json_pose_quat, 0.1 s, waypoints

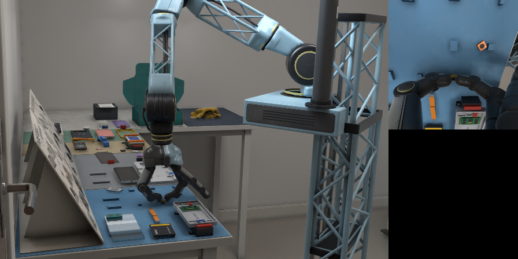R 310 466 815, -3 -3 -100, -67 -74 4, 6, tips 0 -16 158, 30 125 157, 0 14 160, -30 125 157. Base. Camera -504 1652 1336, 50 -84 -21, -85 -52 3
{"arm": {"position": [0.310, 0.466, 0.815], "rotation": [0.019, 0.933, -0.358, -0.008], "gripper": 0.006, "thumb": [0.000, -0.016, 0.158], "index": [0.030, 0.125, 0.157], "middle": [0.000, 0.014, 0.160], "ring": [-0.030, 0.125, 0.157]}, "base": [0.000, 0.000, 0.000]}

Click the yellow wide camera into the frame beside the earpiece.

{"arm": {"rotation": [0.019, 0.935, -0.355, -0.008], "gripper": 0.000, "thumb": [0.000, -0.015, 0.157], "index": [0.030, 0.124, 0.157], "middle": [0.000, 0.012, 0.158], "ring": [-0.030, 0.122, 0.159]}}
